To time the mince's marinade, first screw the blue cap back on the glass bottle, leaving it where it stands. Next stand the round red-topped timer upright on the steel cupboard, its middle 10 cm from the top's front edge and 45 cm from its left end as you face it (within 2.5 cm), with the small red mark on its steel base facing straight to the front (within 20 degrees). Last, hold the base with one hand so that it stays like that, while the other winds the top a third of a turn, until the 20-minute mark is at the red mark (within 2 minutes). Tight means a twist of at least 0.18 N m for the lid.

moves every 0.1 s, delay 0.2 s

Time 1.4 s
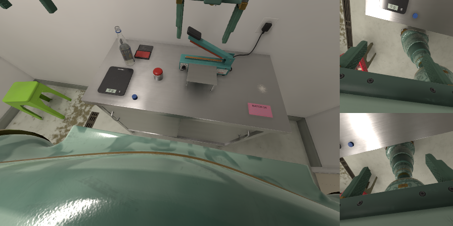C565 R518550330500600500599500483110e579495291 L413537335500600499599500484110e379487272 E510565

hold
E504490
E513465
E525432
E535405
E539394
E536404
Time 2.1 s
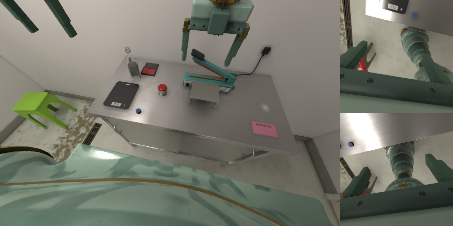C555 R525553325500600500597500477110e583497283 L420539338500600499597500477110e382490277 E513555

E525433
hold
hold
hold
hold
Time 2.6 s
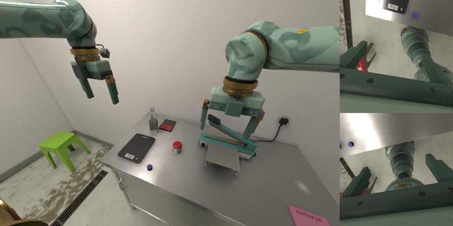C532 R538561316500600500592500462110e589505265 L437547344500600499593500462110e390497290 E522532

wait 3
L499500500
L494503500500497501500
L486507501501494501500
R500499499 L477511501502491502500
L470516500502488503500
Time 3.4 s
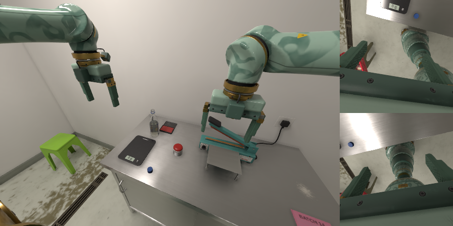C532 R539561316500600500592500462110e589505264 L434549344499600500594501466110e388499289 E522532

L465523499501485503500
L463529498501483503500
L463536497501482504500e478529491
L466543495501482504500e478535493
L472549494501482504500e480539495
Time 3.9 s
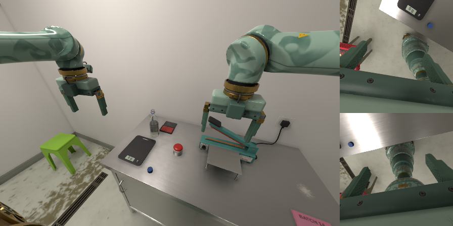C532 R539561315500600500592500461110e589505264 L419560344495600501599506490110e381506285 E522532

L482552494502484504500e484542499
L493556495502486504500e488545504
L503557497503488504500e493548509
L513556500504491505500e499548515
L525551503506494505500
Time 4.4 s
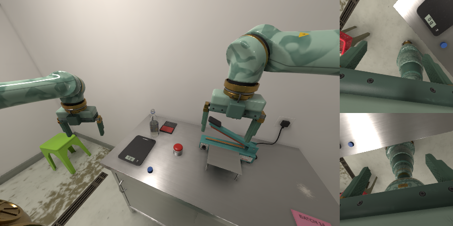C532 R539561315500600500592500461110e589505264 L409588342488599502597512519110e371528284 E522532

L535546505508497504500e511545524
L544538507510500503500e517537527
L551527509513503502500e522531529
L554519508515504501500e525526529
L555512507516505500500e528520529
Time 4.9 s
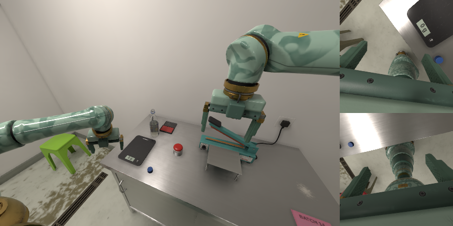C532 R539561315500600500592499462110e589505264 L427612344480597515595515527110e375552295 E522532

L553505507516506499500e528512528
L549500505515507498500e528508525
L544497503514507498500e525503522
L538495502513506497500e523499519
L532493501511505497500e519499515
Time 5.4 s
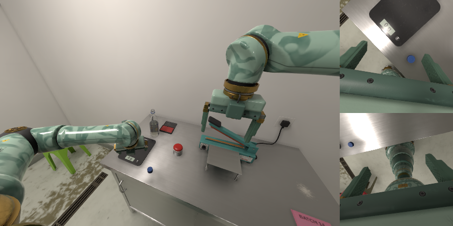C532 R539561315500600499592499462110e589505264 L454617348484589543598507521110e390562310 E522532

L524494500509504498500e514500511
L516496499506503498500e510499507
L509497499503502499500e505498504
Le502498502
hold
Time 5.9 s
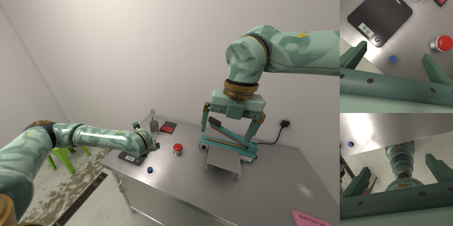C532 R539561315500600500592500462110e589505264 L468614348492581558599500514110e399562318 E522532

hold
hold
R500500499 L500500500
R500505500e500505501 L500505500e499509498
R500512500e501512502 L500512500e499521498
R500519500e502519502 L500519500e499529498
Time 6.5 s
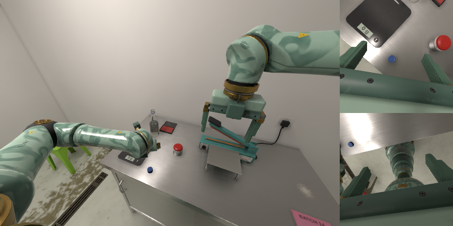C532 R539561315500600500592500461110e589505264 L468614348492581558599500513110e400561318 E522532

R500524500e503522503 L500524500e499532498
R500524500e503522504 L500525499e499530499
R500521500e502521503 L500521499e499526500
R500521500e502521503 L500520500e500526501
R500521500e502521503 L500521500e500527501
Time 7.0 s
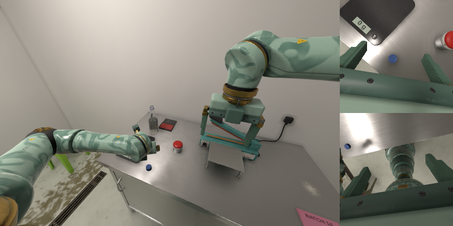C532 R538563313500600500592499461110e590506264 L467616346492581558599500513110e399567315 E522532

R500521500e503522503 L500521500e500527501
R500520499e503522504 L500521500e500527501
R500520499e503521503 L500521499e500527501
R500520499e503521504 L499521499e500528501
R500518499e503520503 L499517500e500527501
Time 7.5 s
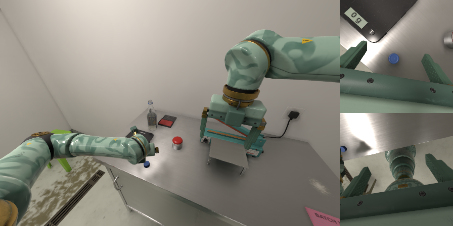C532 R537563311500600500592500462110e590505263 L466616343492581558599500514110e398568313 E522532

R500511499e502515502 L500511500e500522502
Le500512501
R499500498
hold
R500501499
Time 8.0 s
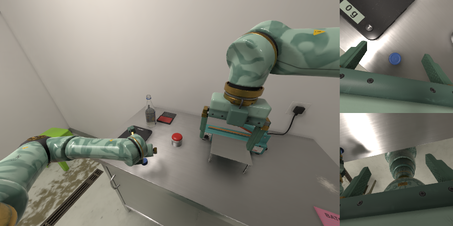C532 R536560308500600500592500461110e590505261 L465613341492581558599500514110e397571311 E522532

hold
L500502499500501500460
L502509499501501500460
L503517498501501500460
L503523499500500500469
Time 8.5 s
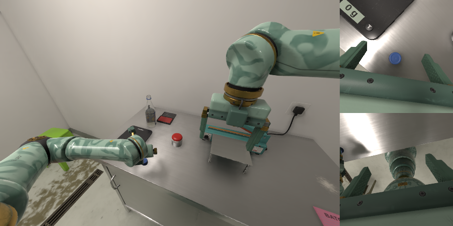C532 R536561308500600500592500461110e590505261 L465614341493581558599500513097e397572311 E522532

L502523499
L501518499
L500512499
L500506499
hold
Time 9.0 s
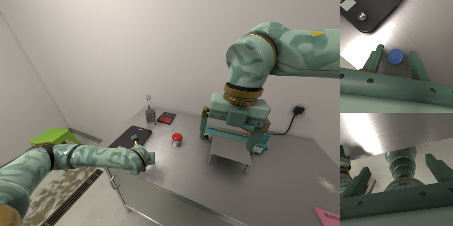C532 R536561308500600500592500461110e590505261 L467625340492581558599500513050e398577309 E522532

hold
L500499500500500500467
hold
hold
hold
hold
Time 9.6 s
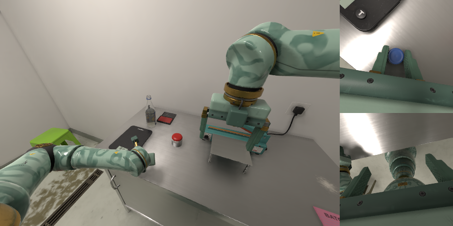C532 R536561308500600500592500461110e590505261 L467626340493581558599500513031e398578309 E522532

hold
L500490500
L500478501
L500466509500497500500
L499459519500494501500
L499456528500492500500
L499456534500491500500
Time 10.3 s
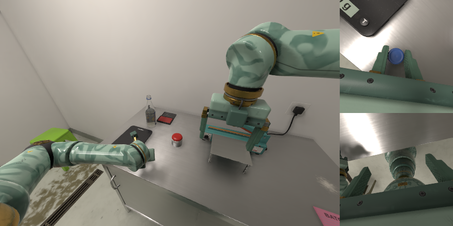C532 R536561308500600500592500461110e590505261 L467617342492581558599500514031e398575311 E522532

L499457538500489500500
L499458539500489500500
L499459540500489500500
L498459540500489500500e517469515
L498459539501489500500e518463514
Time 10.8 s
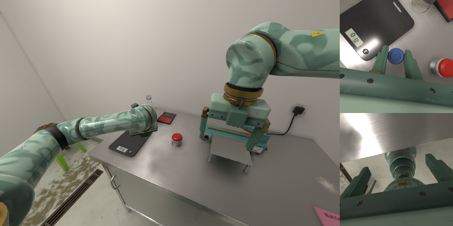C532 R536561308500600500592500462110e590505261 L466595360481581555595500531031e405563319 E522532

L498458539501489499500e520465512
L498460541501489499500
L499463543501490500500
L499467547501491500500
L499474548502493500500
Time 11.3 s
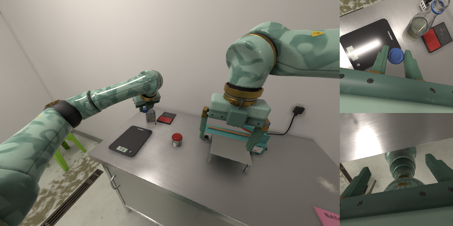C532 R536560308500600500592500461110e590505261 L465571385469582549585500552031e421545328 E522532

L499485548502495501500
L499494546
L500500536502500500500
L500503524
L499502512
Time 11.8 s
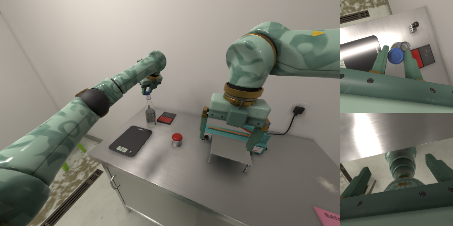C532 R536561308500600500592500461110e590505261 L465562409464582545579501561031e444538330 E522532

hold
L499500501501500501500
hold
hold
L500508500
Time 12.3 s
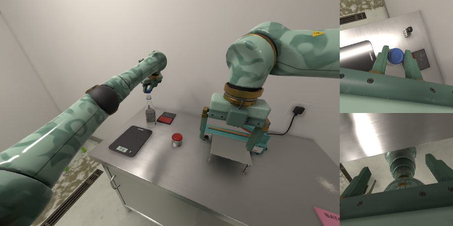C532 R536560308500600500592500461110e590505261 L465562414464581546579500561031e447537329 E522532

L500516500
L500517500
L500513500
L500511500
L501508499
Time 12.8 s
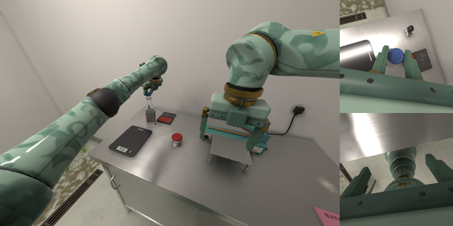C532 R536561308500600499592500461110e590505261 L465568414464581547579500561031e446541330 E522532

L500505499
hold
hold
L501504501499509499500
L501505502499519499500
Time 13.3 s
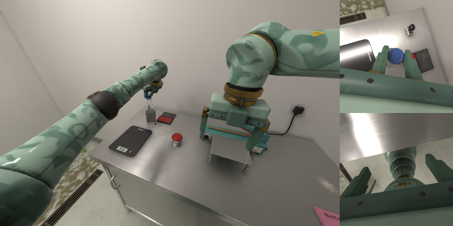C532 R536560308500600500592500461110e590505262 L465571414464580547579500561031e445542330 E522532

L501505502499530499500
L502505502499538499500
L502505502499542499500
L502504501499543499500
L503504501499544500500
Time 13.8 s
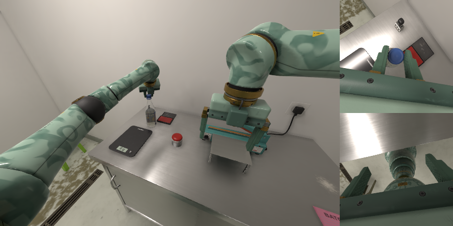C532 R536561308500600500592500461110e590505262 L466571415485581557597501525031e430547330 E522532

L503504500500543500500
L502504499500543499500
L501503499500542500500
L501501499500534500500
L501499499501525500517
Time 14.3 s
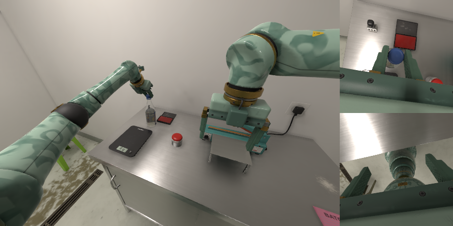C532 R536560308500600500592500462110e590505262 L468571415530581550586500449031e418551327 E522532

L501498498501514500500
L500498499
hold
L500499500500498500500
L499499500500489500500
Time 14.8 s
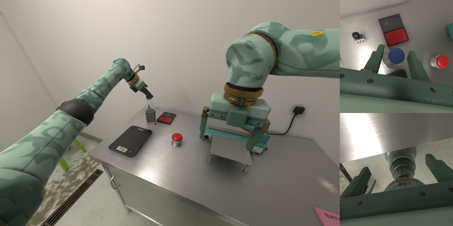C532 R536560308500600499592500462110e590505261 L468571414547581535560500420048e423549328 E522532

L498500501500477500500
L498500501500463500500
L498500500499453500500
L498499500499448500500
L498499500500447500500
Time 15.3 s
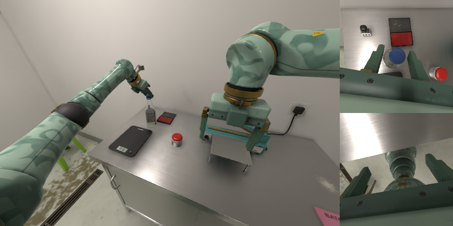C532 R536560308500600499592500461110e590505261 L468571414528581551587500451048e419551327 E522532

L497500500500446500500e539486509
L496500499500448500500
L497499498500457500500
L499499497500469500500
L499499498499483500500
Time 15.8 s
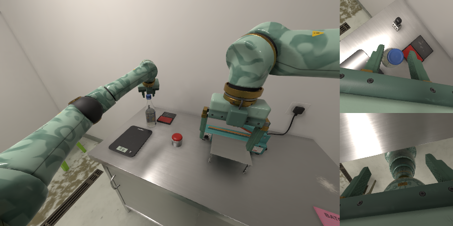C532 R536560308500600499592499462110e590505261 L466571415479581555594500535048e433546330 E522532

hold
L499500499500499500500
hold
L500500499
hold
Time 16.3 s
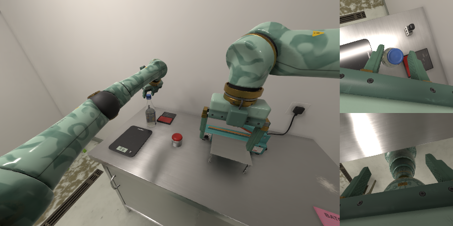C532 R536560308500600500592500461110e590505261 L465571414464581547579500561048e446542330 E522532

L500499498
L500499498500500500469
hold
hold
hold
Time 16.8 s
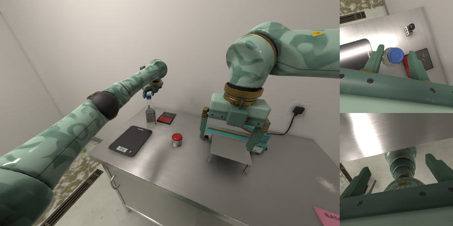C532 R536560308500600500592500461110e590505261 L466571414464581547579500561037e445543330 E522532

L501500499500501500500
L501502500500509500500
L501504501499518500500
L501505502499530500500
L502505502499538500500
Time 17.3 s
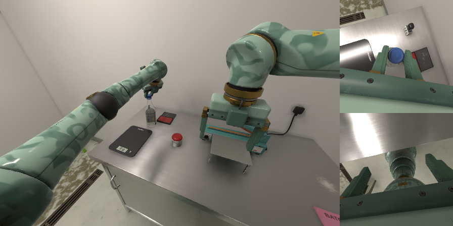C532 R536561308500600500592500462110e590505261 L466571414466581549582500557031e443543330 E522532

L502505501499542500500e455511492
L502504501500544500500
L502504500500544500500
L503504500500543500500
L503504500500543500500
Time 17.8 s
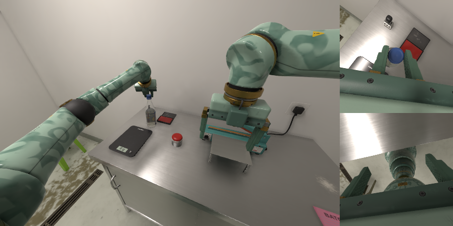C532 R536561308500600500592500461110e590505262 L467571415508581558599500486031e420549327 E522532

L502503499500542500500
L502501498501534500500
L501498498501524500517
L501498499501514500500
hold
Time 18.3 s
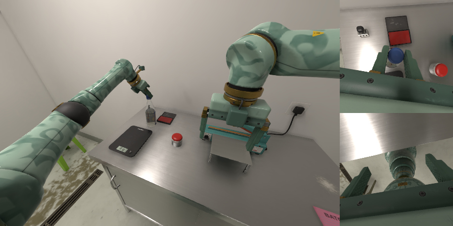C532 R536560308500600500592500462110e590505261 L468571414542581540569500428031e420550327 E522532

L500499499
L499499499500498500500
L499500500500489500500
L499500501500477500500
L498499501500463500500
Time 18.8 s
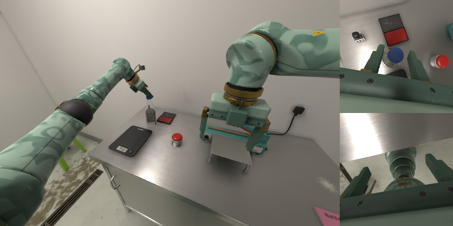C532 R536560308500600500592500462110e590505261 L468571413546581536562500422048e421549327 E522532

L497499501499453500500
L497500500499448500500
L498500500500446500500
L497500500500446500500
L497499499500448500500
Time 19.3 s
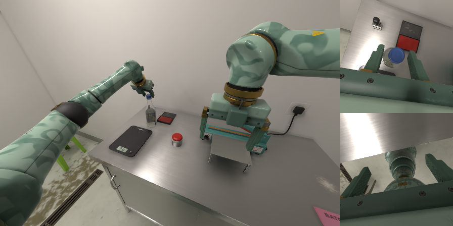C532 R536560308500600500592500461110e590505261 L467571414513582556598500478048e420549327 E522532

L498499497500457500500
L499499497500469500500
L499499498500483501500
hold
L499500499500499500500
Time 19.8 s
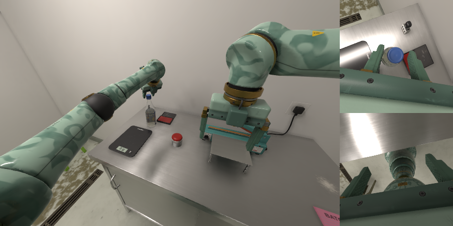C532 R536560308500600500592500461110e590505261 L466571414465581547581500559048e445543330 E522532

hold
hold
L500499499500498500500
L500499499500495500469
L500499499500496500500
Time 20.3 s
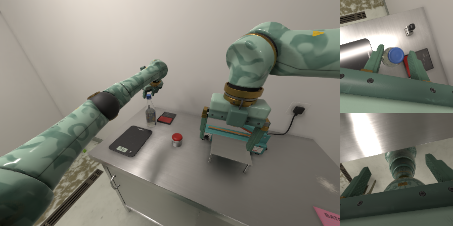C532 R536560308500600500592500461110e590505261 L466571414464581546579500561048e446543330 E522532

hold
hold
L500500499500501500500
L500503501499510500500
L501506502499521500500e467508501
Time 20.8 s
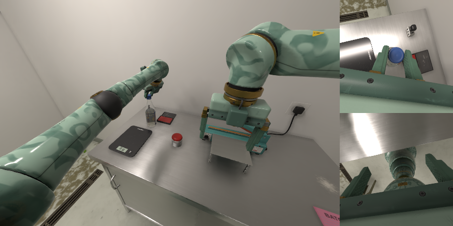C532 R536560308500600499592500461110e590505261 L466571414462581545576500565030e448542330 E522532

L501507502499534499500
L501509503499543499500
L502510503499548499500
L503511502498549500500
L503511502499549500500
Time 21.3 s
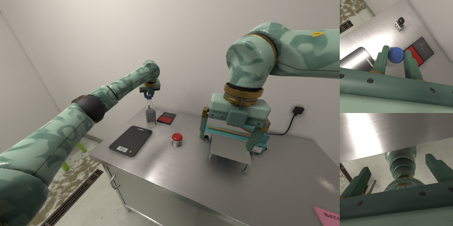C532 R536561308500600500592500461110e590505262 L467571415485581557597500524030e430546330 E522532

L503511501499549500500
L503511501499549500500
L503511501499546500500
L503510500499530500500
hold
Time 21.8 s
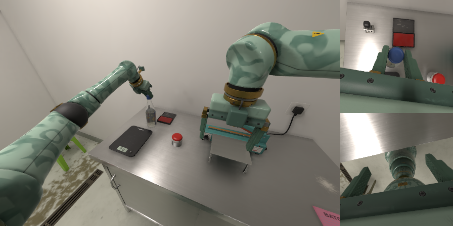C532 R536560308500600500592500461110e590505262 L468572415535581546580500439030e419550328 E522532

hold
hold
L500513501
L500515501498501501500
L500516501498503501500
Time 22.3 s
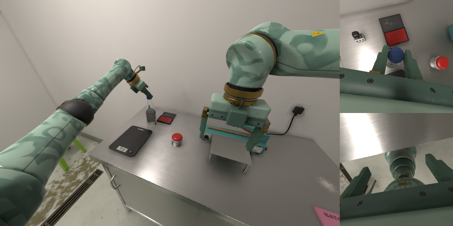C532 R536560308500600500592500461110e590505262 L469572414546581536561500421030e423548328 E522532

L501517501498507501500
L500517501498510502500
L500517501498510502500
L500517501498507502500
hold
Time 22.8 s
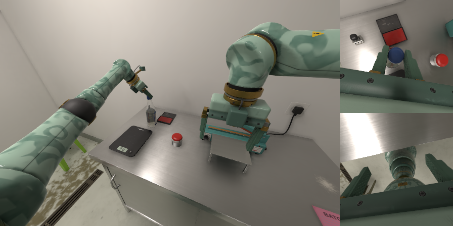C532 R536560308500600500592500461110e590505262 L469572415550581532555499416031e426547330 E522532

hold
L498517502497493502500
L498517503497487502500
L498517503498489502500
L498517502498496502500
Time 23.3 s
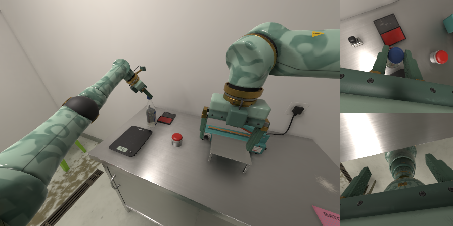C532 R536560308500600500592500461110e590505262 L469572415551581531553499415031e426547330 E522532

L499517502497504502500
L499517502497510502500
L499517501498513503500
L500517501498512503500
L500517501498507502500
